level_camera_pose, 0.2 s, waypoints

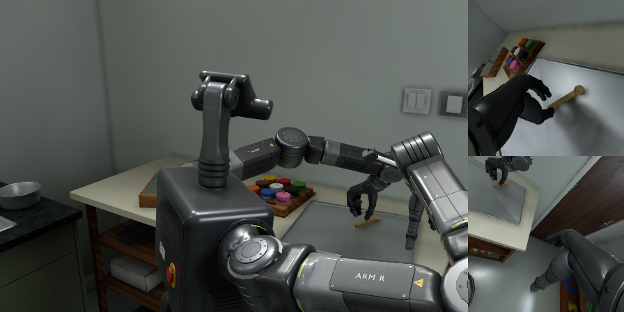R 383 415 782, 0 100 0, 75 0 66, 96, tips 15 -12 123, 21 106 124, 4 106 125, -13 107 122, -28 104 102. L 411 598 1271, -1 100 0, 53 0 -85, 22, tips 15 -28 124, 24 -65 125, 6 -65 126, -10 -40 66, -22 -39 59. Base. Camera 646, 0 29 96, 100 1 0
R596604446500600500575500566096t500500500i500500500m500500500r500500500l500500500 L603649568499600500553500415022t500500500i500500500m500500500r500500500l500500500 B500500500

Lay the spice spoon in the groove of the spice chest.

L603654568500600500553500415022
